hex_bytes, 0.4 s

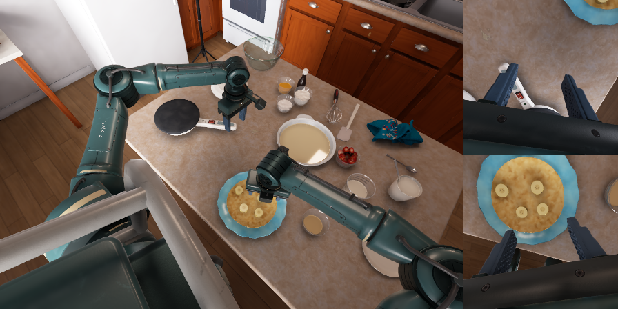R 95 629 254, 3 99 12, 97 0 -23, 70. L 10 606 508, -1 100 0, -71 -1 -70, 60. Base. Camera 811, 0 85 53, 100 0 0

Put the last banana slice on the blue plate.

7F98027EF8008008005E1800800800800800800736800800800
